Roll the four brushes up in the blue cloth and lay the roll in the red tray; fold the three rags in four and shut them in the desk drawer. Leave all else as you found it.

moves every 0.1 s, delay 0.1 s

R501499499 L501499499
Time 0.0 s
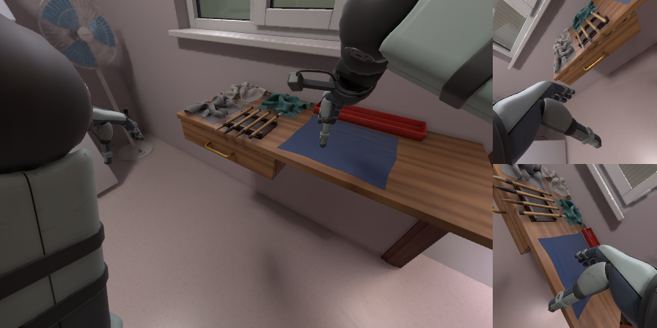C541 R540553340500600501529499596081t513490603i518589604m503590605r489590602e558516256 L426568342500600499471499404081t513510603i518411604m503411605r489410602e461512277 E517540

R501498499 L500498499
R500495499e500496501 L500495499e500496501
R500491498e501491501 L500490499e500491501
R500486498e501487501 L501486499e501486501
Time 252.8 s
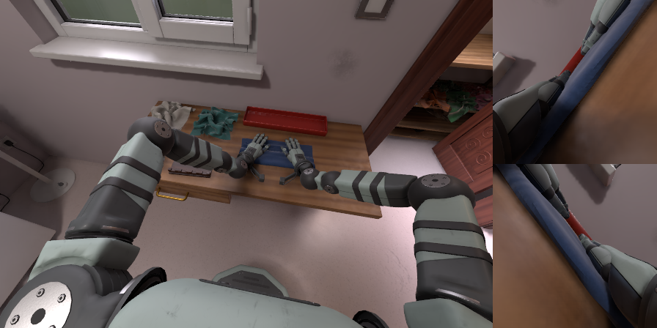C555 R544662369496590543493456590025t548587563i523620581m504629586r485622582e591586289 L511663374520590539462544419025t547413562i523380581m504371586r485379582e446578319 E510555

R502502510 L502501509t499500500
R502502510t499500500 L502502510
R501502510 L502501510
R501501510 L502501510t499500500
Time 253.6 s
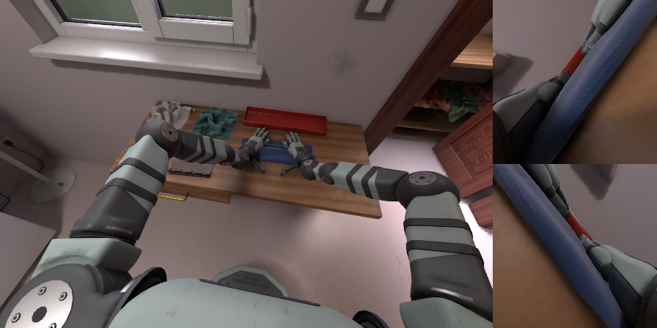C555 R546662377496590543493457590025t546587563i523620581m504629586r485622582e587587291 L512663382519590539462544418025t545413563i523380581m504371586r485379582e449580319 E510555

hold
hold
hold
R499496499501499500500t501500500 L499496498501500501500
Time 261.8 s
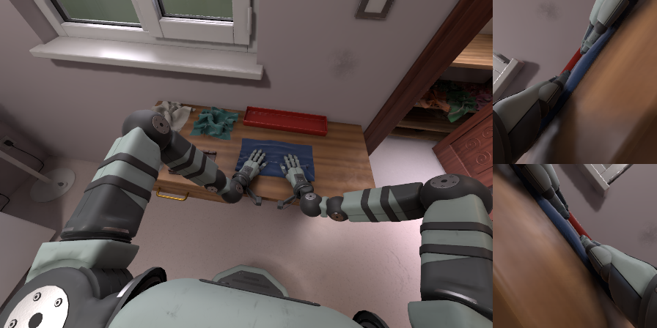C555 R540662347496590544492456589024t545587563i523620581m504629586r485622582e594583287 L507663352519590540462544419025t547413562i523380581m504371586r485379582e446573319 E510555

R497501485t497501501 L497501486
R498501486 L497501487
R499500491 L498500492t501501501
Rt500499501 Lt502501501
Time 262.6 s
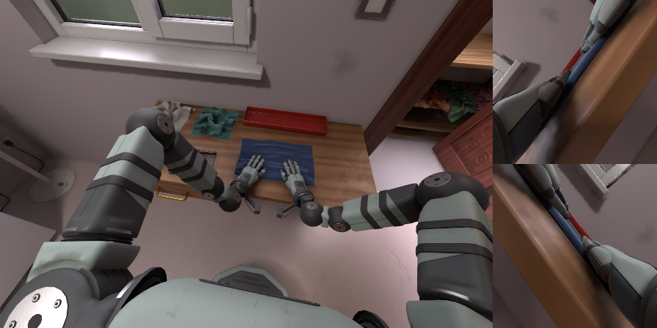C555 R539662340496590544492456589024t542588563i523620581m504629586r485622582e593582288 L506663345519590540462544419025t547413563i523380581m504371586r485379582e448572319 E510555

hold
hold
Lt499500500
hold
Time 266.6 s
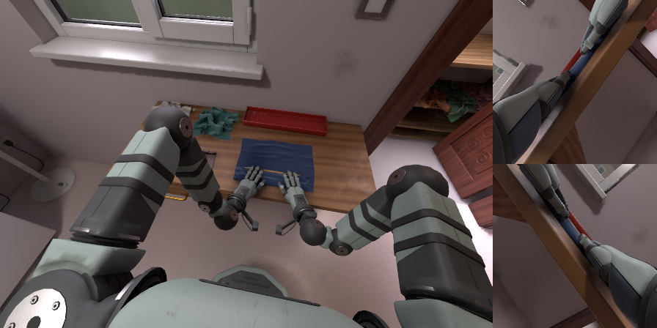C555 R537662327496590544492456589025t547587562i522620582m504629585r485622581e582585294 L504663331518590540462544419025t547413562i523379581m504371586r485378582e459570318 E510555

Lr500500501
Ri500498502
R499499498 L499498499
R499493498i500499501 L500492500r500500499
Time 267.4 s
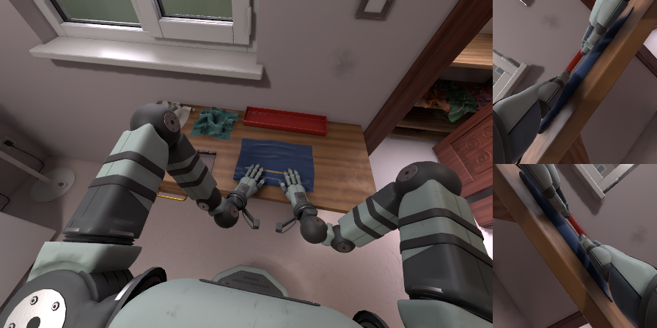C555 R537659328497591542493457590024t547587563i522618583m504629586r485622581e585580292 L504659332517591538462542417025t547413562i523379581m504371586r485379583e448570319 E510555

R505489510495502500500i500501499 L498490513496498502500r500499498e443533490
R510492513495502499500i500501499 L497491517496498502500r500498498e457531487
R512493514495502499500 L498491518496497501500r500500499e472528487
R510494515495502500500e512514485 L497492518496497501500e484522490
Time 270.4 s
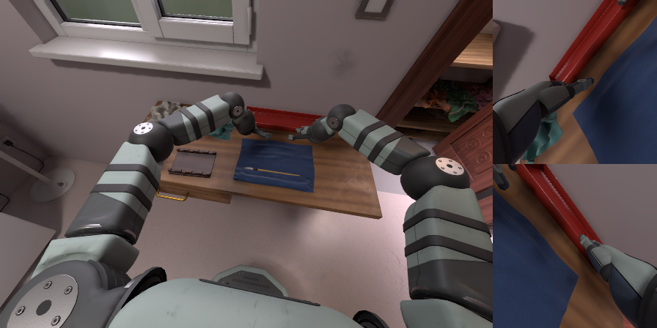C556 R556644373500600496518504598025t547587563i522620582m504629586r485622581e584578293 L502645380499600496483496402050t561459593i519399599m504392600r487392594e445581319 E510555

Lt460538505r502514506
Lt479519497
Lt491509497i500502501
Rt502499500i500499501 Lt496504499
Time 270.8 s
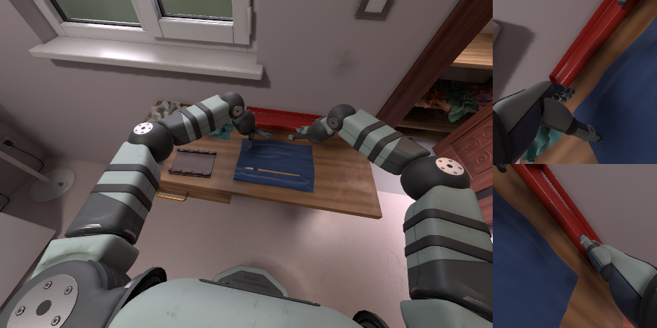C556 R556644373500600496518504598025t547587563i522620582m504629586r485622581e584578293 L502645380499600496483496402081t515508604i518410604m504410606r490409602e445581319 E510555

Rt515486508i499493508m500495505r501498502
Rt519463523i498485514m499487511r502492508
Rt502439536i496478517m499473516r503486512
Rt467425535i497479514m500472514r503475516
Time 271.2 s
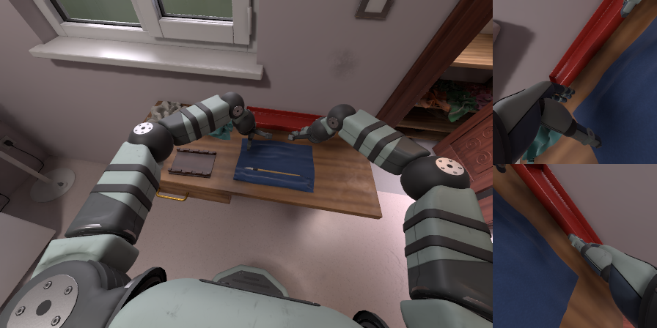C556 R556644373500600496518504598037t564565577i521610592m503619594r486617587e584578293 L502645380499600496483496402081t513511603i518411604m504410606r490410602e445581319 E510555

Rt453440520i498484509m500476508
Rt460462505r502485507
Rt479481498r501492503
Rt491491498i500498501m500498500
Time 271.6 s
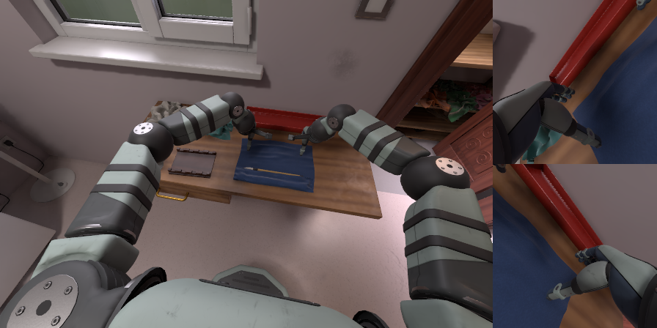C556 R556644373500600496518504598081t518495605i518591604m503591605r489593601e584578293 L502645380499600496483496402081t513510603i518411604m504410606r490410602e445581319 E510555

Rt496503500i500496501m500496500r500495501 Lt500493501i500503501m500504500r500503500
R499500500t498509501i500493501m500493500r500493500 L500501499t500489501i500506501m500507500r500506500
R499502500501500500500t499511501i500491501m500490500r500491500 L500502499501500499500t500488501i500509501m500510500r500509500
R499503500t500511500i500491500m500489500r500490500 L500502499t500489500i500510500m500510500r500510500e500508499
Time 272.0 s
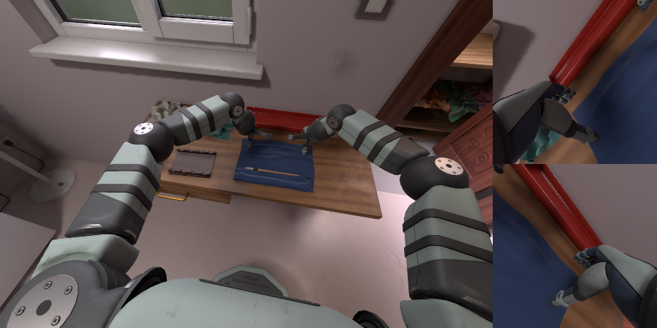C556 R555644373500600496518504598074t513497605i518584605m503585605r489585602e584578293 L502645380499600496483496402074t513502604i518416605m504415606r490415602e445581319 E510555

R500502500t500510500i500490500m500489500r500489500 L500502499t500489500i500510500m500511500r500511500e503507499
R500502500t500509500i500490500m500489500r500489500 L500503499t500495500i500510500m500511500r500511500
R500502499t500504500i500495500m500495500r500495500 L500503500t500495500i500505500m500507500r500509500
R499502499t500504500i500495500m500495500r500495500 L500503499t500496500i500504500m500505500r500504500
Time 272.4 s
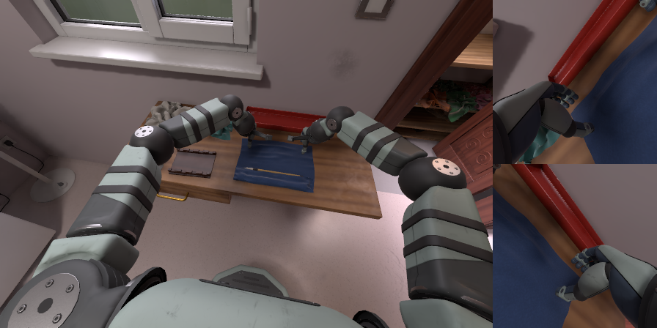C556 R555646374500600497518503598049t513509605i518571605m503571605r489572602e584579293 L503647380500600497483497402050t513492605i518429606m504429606r490429602e445584318 E510555

R499503499501500500500i500498500m500499500r500496500 L500503499501501500500t500499500i500501500m500501500r500503500
R500503499t501511499i500494500m500497500 L499502499t500490499i500506499m500503499
R500503499t500501500i500498500 L499502499t500499500i500502500m500502500
R500503499t500507499i500494500m500496500 L499503498t500494500i500504500m500503500
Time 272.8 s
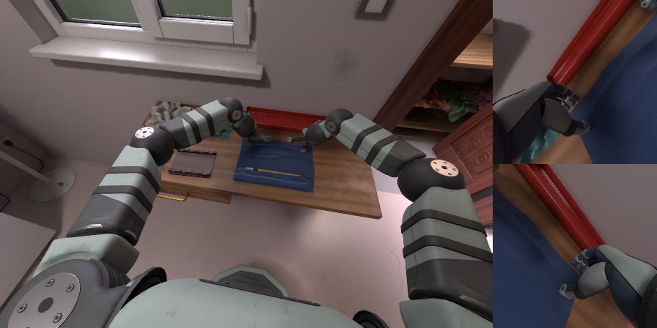C556 R555647374500600498518502598039t513516604i518566605m503568605r490568602e584579293 L503648380500600498482498402040t513485604i518433605m504432605r490433603e444584318 E510555

R499503499t500496500i500501500m500499500 L500504498t500503500i500500501m500501500
R500503499t500496500i500501500 L499504499
R500503498 L500504499i500499500
R500504498 L500504499t500502500
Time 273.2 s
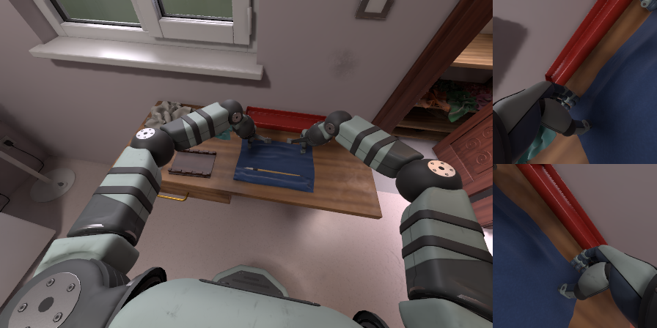C556 R555649374500600498518502598040t513514604i518566605m503567605r490567602e583580293 L503650380500600498482498402040t513487604i518434606m504434605r490433603e444585318 E510555

L500502498
R499501499
L499500499
hold
hold
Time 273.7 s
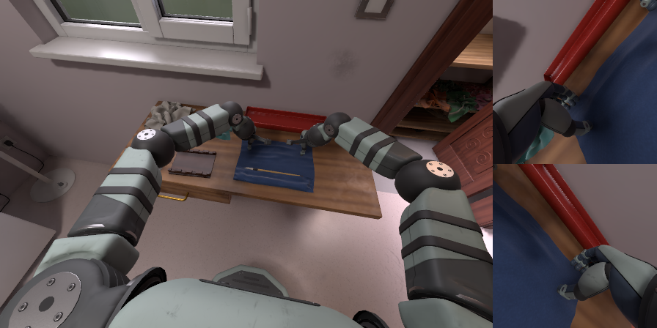C555 R555650374500600498518502598041t513512604i518566605m503566605r490567602e583581293 L503651380500600498482498402041t513488604i518434605m504434605r490433603e444586318 E510555

Ri500501500
hold
L500501499
R500502499
hold
L499502499
Rm500501500
Li500499500m499499500
R499502498
hold
Ri500501500m500501501
R500502499 L499502499
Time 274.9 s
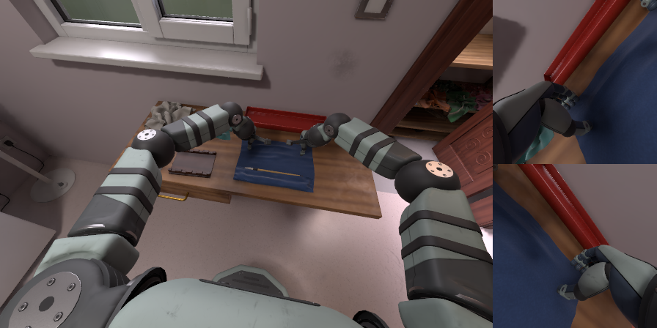C555 R555650374500600498518502598042t513512604i518567605m503566605r490567602e583581294 L503651381500600498482498402042t513488604i517434605m503434605r490433603e444586319 E510555

Lm500499501
hold
R500502498t500501500r500497500 L499502498t500499500r500503500
R499503497t500507499i500496500m500498500r500494500 L499502497t500493500i500504500m500502500r500506500
R499502496t500501500i500499500m500499500r500499500 L499503496t500499500i500501500m500501500r500501500
R499502495t500503500i500496500m500496500r500498500 L499502496t500497500i500504500m500505500r500502500
R500502495t500503500i500495500m500495500r500497500 L498502495t500494499i500504500m500502500r500503500
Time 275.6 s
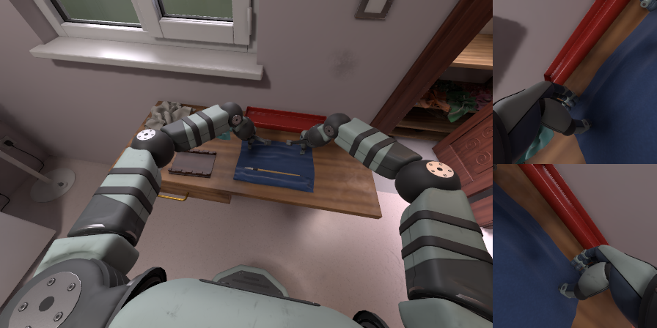C555 R555650374500600498518502598037t513516604i517565605m503566605r490563602e584581293 L503651380500600498482498402037t513484604i517435605m503434605r490437603e444586318 E510555

R500502495r500496500 L499502495t500499500i500501500r500502500
R500502495t500504500i500495500m500496500r500495500 L499502495t500498500i500503500m500502500r500504500
R500502495t500503500i500495500m500496500 L499502496t500497500i500505500m500505500r499504500
R500502495t500503500i500495500m500496500r500496500 L499502496r499505500
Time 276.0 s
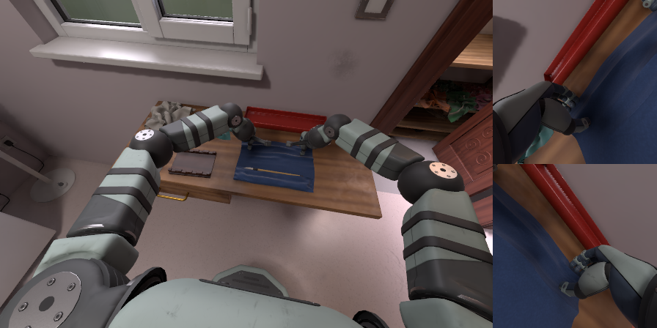C555 R555650373500600498517502598030t513519604i517561605m503561605r490560602e585581293 L503651379500600498482498402033t513482604i517436605m503437605r490439603e443586318 E510555

R500502495t500503500i500495500m500496500r500497500 L499502495t500497500i500505500m500505500
R500502495t500503500i500495500m500496500r500496500 L499502495t500497500i500505500m500505500r500505500
R500502495t500503500i500495500m500496500 L499502495t500497500i500505500m500505500
R500503496t500504500i500495500m500496500r500495500 L498502495t500497500i500505500m500505500r500505500
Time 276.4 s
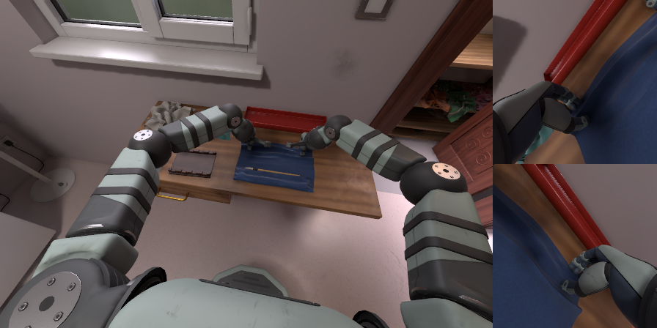C555 R555650372499600498518502598022t513522604i517557605m503556605r490556602e586581292 L503651378500600498482498402024t513479604i517441605m503442605r489444603e442586318 E510555

R500502496i500495500m500496500r500495500 Lt500497500i500505500m500505500r500506500
R500502495t499504500i500495500m500496500r500495500 L499502496t500497500i500505500m500505500r500506500
R500502495t499504500i500495500m500496500r500495500 L499503495t500497500i500505500m500505500r500506499
R500502495t500504500i500495500m500496500r500495500 L499502495t500496500i500505500m500505500r500506499
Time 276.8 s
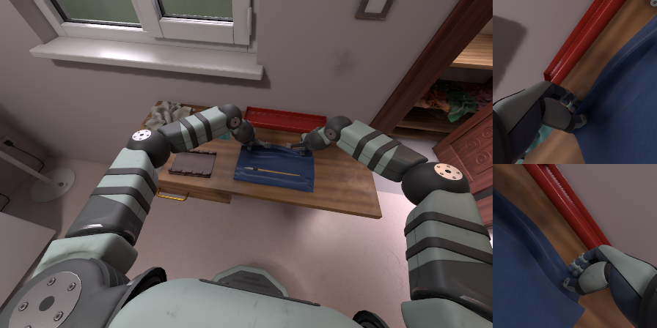C555 R555650370499600498517502598011t513526604i517550605m503551605r490550602e586581292 L502651377500600498482498402014t513475604i517448605m503449605r489452603e442586318 E510555

R500502495t500504500i500495500m500496500r500495500 L498502495t499496500i500505500m500505500r500506500
R500502496t500504500i500495500m500496500r500495500 Lt499496500i500505500m500505500r500505500
Rt500504500i500495499m500496500r500495500 L499503497t500496500i500505500m500505500r500505500
Rt500504500i500495499m500496500r500495500 Lt500496500i500505500m500505500
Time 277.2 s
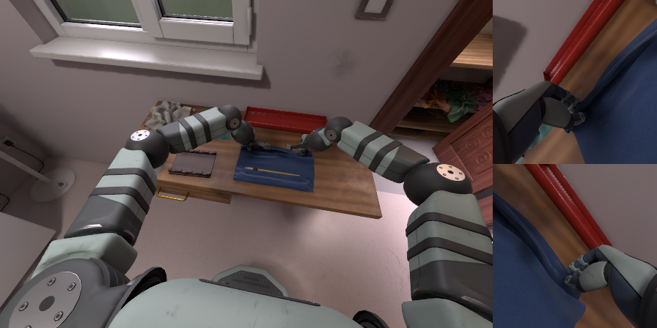C555 R554650369499600498518502598002t513530604i517544605m503546605r489544602e587581292 L502651376500600498482498402004t513471604i517453605m503455605r489458602e441586318 E510555

Rt500505500m500495500 Lt500495500i500505499m500505500
Rt500506500i500496499m500495500 Lt500494500i500505499
Ri500498499m500497500
Rt501515495i499491496m500497498 Lt501486495i499508497m501504498
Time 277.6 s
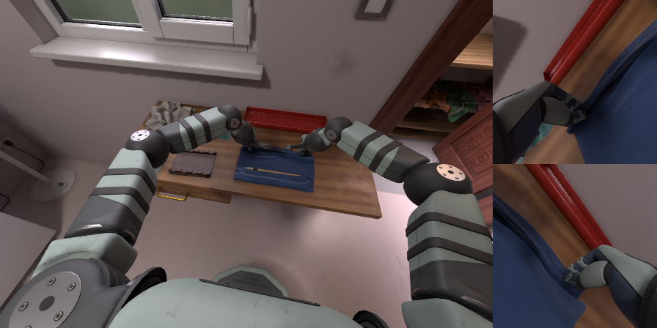C555 R554650369499600498518502598000t513532605i518542606m503541605r489539602e587581292 L502651376500600498482498402000t512469605i517457606m503460606r489462602e441586318 E510555

Rt502525489i498485493m501493496 L499503499t503475489i498515494m501508496
Rt504532483i497481490m501491495 Lt504468483i498519490m501510494
R501503498 Lt504468484
Li497518491
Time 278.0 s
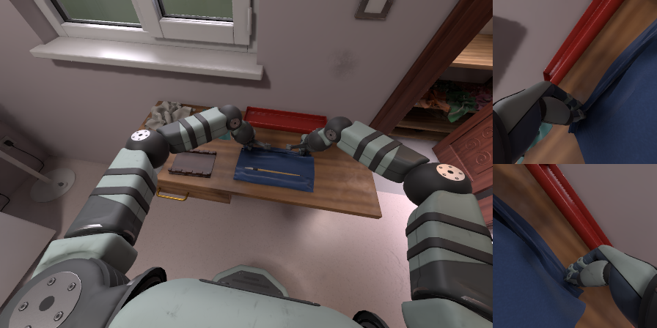C555 R554650369499600498517502598000t513535605i518542606m504540605r489539602e587581292 L502651376500600498482498402000t512468605i519459605m503462605r489462602e441586318 E510555

Li497518491
Rt503530484
R500502499 L499501499
R500499500 L499498499
R501496500 L500495500
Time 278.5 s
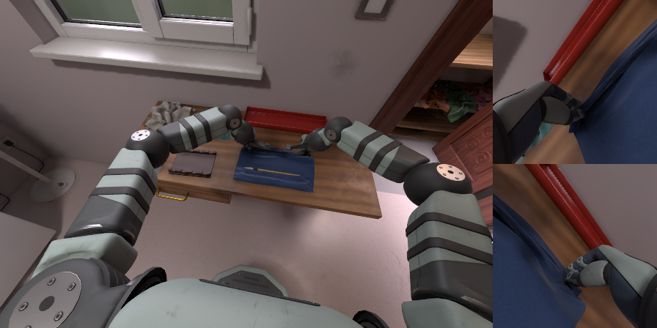C555 R554650369500600498518502598000t513535605i519542606m505540606r489539602e587581292 L502651376500600498482498402000t512467605i518458605m504461605r489462602e441586318 E510555

R501493501 L500493501500499500500
R501492501500500500500 L500492502
R501492502 L500492502
R501494503 L500494503
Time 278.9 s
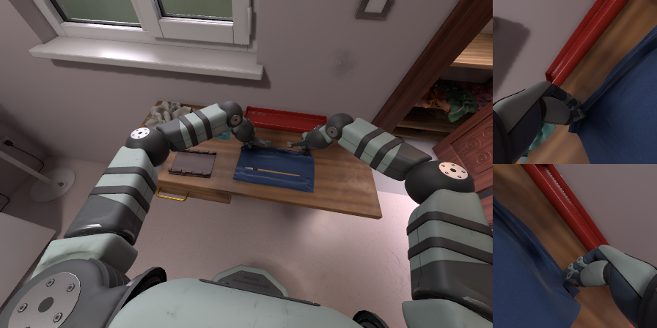C556 R555648370500600497517503598000t513535605i519542606m505540606r489539602e587579291 L502649376499600497483497401000t512467605i518458605m504461605r489462602e442585318 E510555

R500496502 L500497502
hold
hold
hold
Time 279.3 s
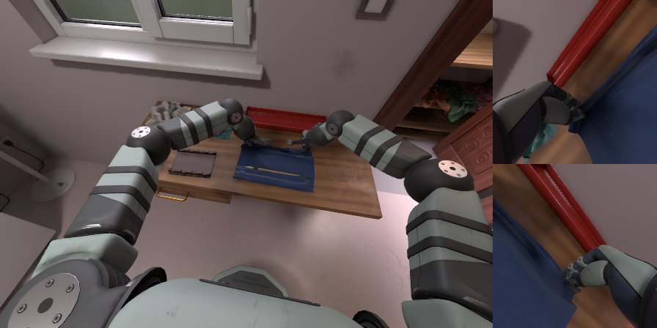C556 R555647371499600497517503598000t513535605i519542606m505540606r489539602e586579292 L502648377499600497483497402000t512467605i518458605m504461605r489462602e442584318 E510555

hold
hold
R500499498 L499498498
hold
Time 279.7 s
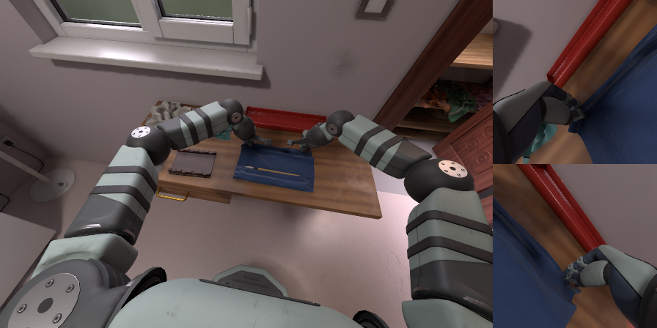C556 R555647371500600497517503598000t513535605i519542606m505540606r489539602e586579292 L502648377499600497483497402000t512467605i518458605m504461605r489462602e442584318 E510555

hold
hold
R500499503 L500500501
R501499507 L500500503
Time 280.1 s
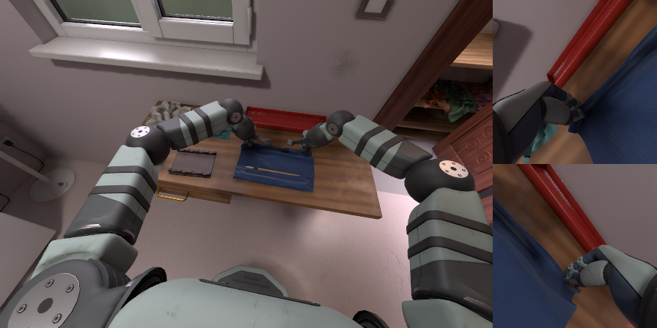C556 R555647370499600497517503598000t513535605i519542606m505540606r489539602e586578292 L502647377499600498483497402000t512467605i518458605m504461605r489462602e442584318 E510555

R501499509 L500499504
R501499508 L500499504
R502499508 L501499503
R502499508 L501499503
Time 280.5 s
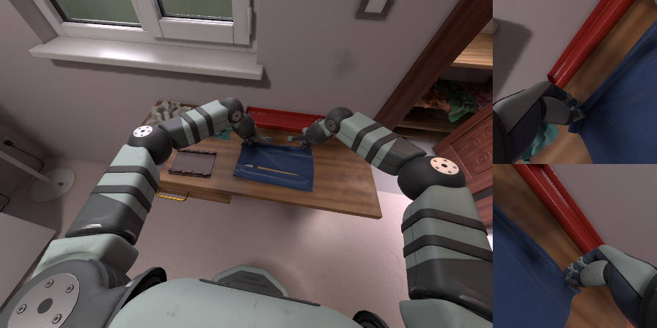C556 R555647374499600497517503598000t513535605i519542606m505540606r489539602e583578293 L502647379499600497483497402000t512467605i518458605m504461605r489462602e444583318 E510555

R502499508 L500499504
R501499508 L500499504
R501499508i496481490 L500499504
R502498509 L501499504
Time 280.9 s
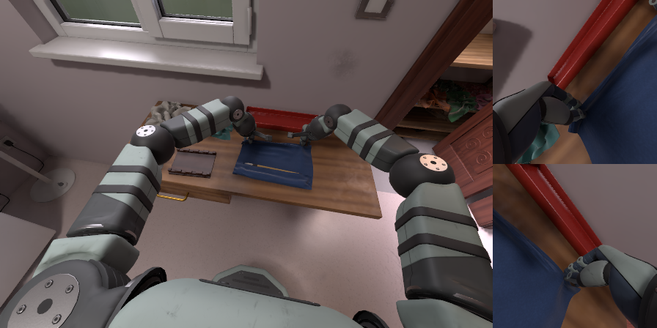C556 R556646379499600497517503598000t513535605i519542606m505540606r489539602e580578295 L503647381499600497483497402000t512467605i518458605m504461605r489462602e445583318 E510555

R502498509 L500499503
R502499507 L500499503
R501499503
hold
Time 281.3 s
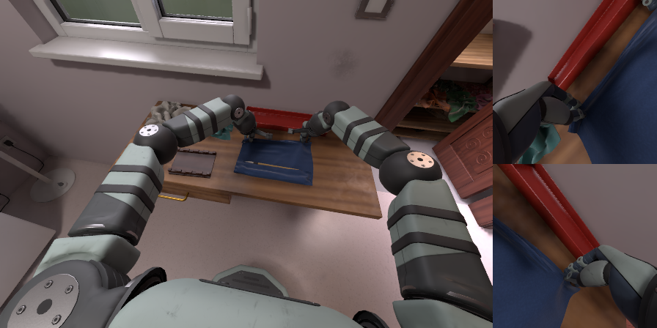C556 R557646382499600497517503598000t513535605i519542606m505540606r489539602e575578297 L503647383499600497483497402000t512467605i518458605m504461605r489462602e447583318 E510555

hold
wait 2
R500500499
Re492491503
R499500498e492486503
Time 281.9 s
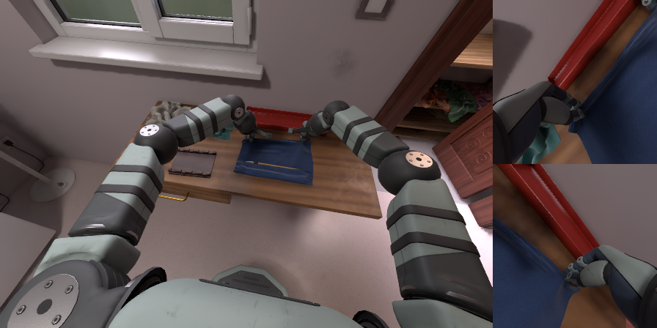C556 R557646383499600497517503598000t513535605i519542606m505540606r489539602e574578297 L503647383499600497483497402000t512467605i518458605m504461605r489462602e447583318 E510555

Re492486503
Re491489503 Le503501500
Re490488502
R501500498e489488502
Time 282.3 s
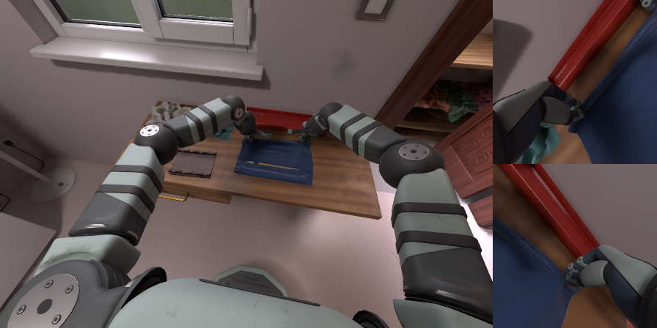C556 R557647383499600498517503598000t513535605i519542606m505540606r489539602e572572298 L503648383499600498483497402000t512467605i518458605m504461605r489462602e447583318 E510555

Re488488502
Re489492502
R500500497e488492502
Re486491502
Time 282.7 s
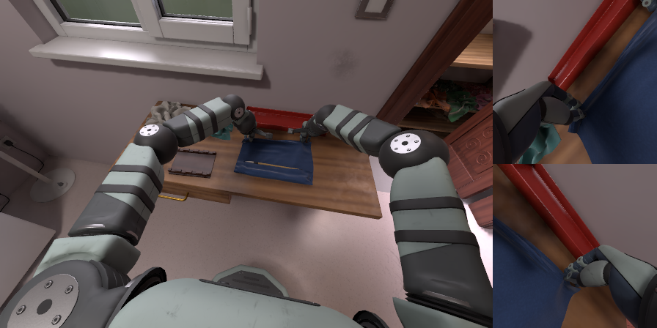C556 R557646383499600498517503598000t513535605i519542606m505540606r489539602e568566298 L503647383499600497483497402000t512467605i518458605m504461605r489462602e447583318 E510555

Re484493503
Re485495502
Re485496502
Re483497502
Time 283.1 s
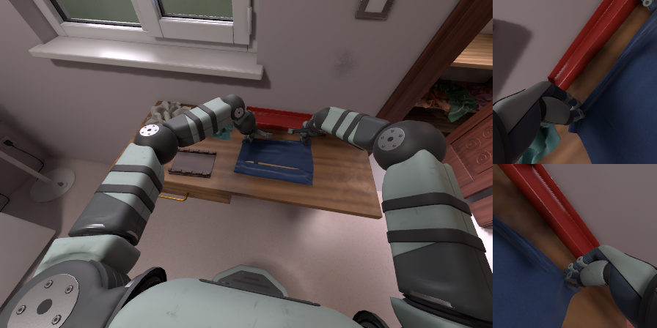C556 R557646383499600498517502598000t513535605i519542606m505540606r489539602e563561298 L503647383499600497483497402000t512467605i518458605m504461605r489462602e447583318 E510555

R500494497 L500495498
R499486495e492488498 L500489496500501499500
R499479492501500500500 L500483493
R498479488502500499500 L498482489501501500500
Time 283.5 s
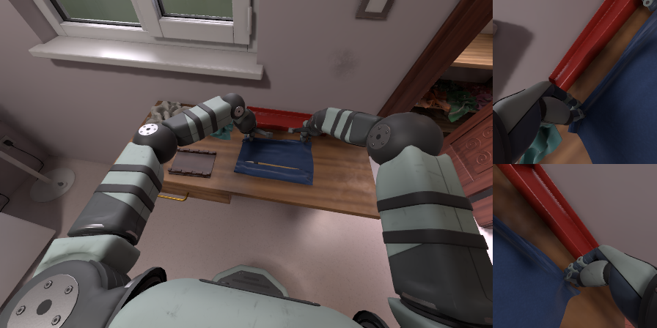C556 R557644382499600498517502598000t513535605i519542606m505540606r489539602e558556298 L504646382500600497482497402000t512467605i518458605m504461605r489462602e446582318 E510555

R497480483502499499500 L498482486503501500500
R496481478503498499500 L497483482504502499500e483499499
R496482473504498500500 L496484478504502499500e482502498
R495485469504498500500 L496486476504502499500
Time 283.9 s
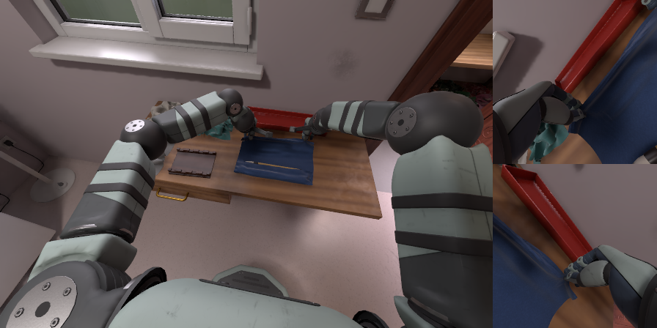C556 R555635376501600501516499599000t513535605i519542606m505540606r489539602e558544294 L503638377501600501480501402000t512467605i518458605m504461605r489462602e440579318 E510555

R494487468504498499500 L496489475504502499500
R494490467504498499500 L496492475504502499500
R494492466505498500500 L496493475504502499500
R494494466505498500500 L495494474504502499500e488494497
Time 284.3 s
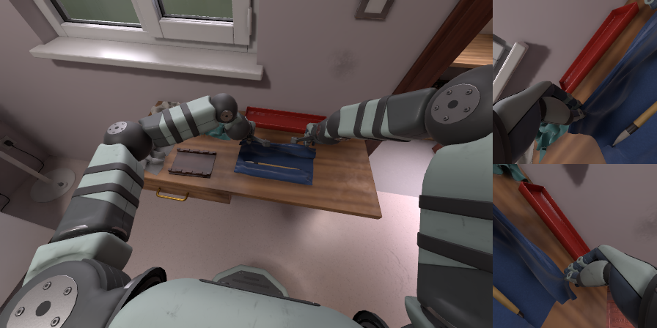C555 R553630363502600508513492599000t513535605i519542606m505540606r489539602e560533287 L501634368502600507478508403000t512467605i518458605m504461605r489462602e433580318 E510555

R495496466504498500500 L496496473504502499500e489488499
R495498466504498499500 L496499473504502499500e491489498
R494501467505498499500 L496502474505502499500e492491499
R494506467505498500500 L495505474505503499500e492492499
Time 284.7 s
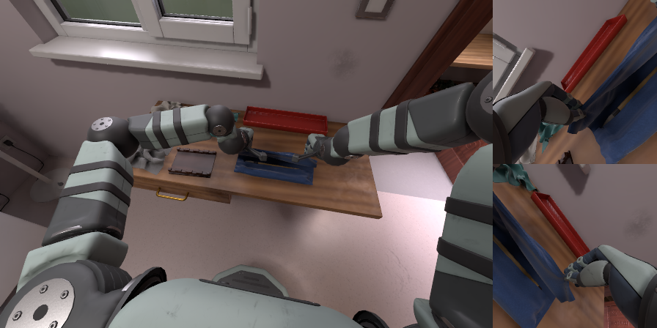C555 R551628349502599515510485598000t513535605i519542606m505540606r489539602e561525282 L499632357504599514475514404000t512467605i518459605m504461605r489462602e428576317 E510555

R494509469505497500500 L495507475505503498500e492495498
R495510471506497500500 L496509477505503498500e493503497
R496511472505497500500 L497509479505502499500e496509500
R496513474504498500500 L497511481504502499500e496511500
